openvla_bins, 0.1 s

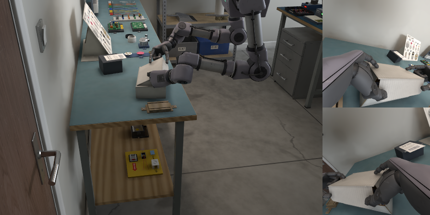R -13 -243 1732, -3 88 -48, -100 0 6, 49, tips 16 4 125, 24 91 128, 5 44 66, -12 42 59, -27 39 53. L -15 -145 1565, -2 2 100, 100 -4 2, 46, tips 15 -3 124, 24 -83 126, 5 -44 75, -11 -40 66, -27 -38 59. Base. Camera 771, 0 -86 -51

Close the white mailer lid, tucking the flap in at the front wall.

127 129 129 128 126 133 100 128 129 128 128 127 128 128 128 127 128 128 128 128 129 128 126 128 128 128 126 133 84 129 123 128 128 133 128 128 128 127 128 128 126 128 128 126 128 128 128
